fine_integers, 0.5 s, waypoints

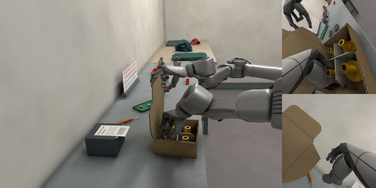R 780 -120 180, 64 6 -76, 74 20 64, 45, tips 14 20 134, 26 81 135, 7 81 135, -11 43 71. L 707 100 45, 31 20 -93, -52 85 0, 17, tips 15 -32 134, 25 -65 136, 6 -64 135, -11 -47 60. Base. Camera 577 870 509, 27 -91 -33, -96 -26 -7
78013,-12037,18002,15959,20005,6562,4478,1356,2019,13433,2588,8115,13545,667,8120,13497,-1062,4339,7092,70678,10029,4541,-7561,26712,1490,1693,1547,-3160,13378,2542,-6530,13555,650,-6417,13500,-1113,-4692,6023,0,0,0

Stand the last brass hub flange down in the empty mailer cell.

78029,-12050,17985,15961,20006,6560,4491,1382,1996,13435,2591,8117,13543,665,8122,13493,-1065,4355,7058,70600,10079,5125,-7557,26715,1503,454,1543,-3039,13384,2540,-6633,13553,654,-6517,13501,-1112,-4699,6025,18,-1,1
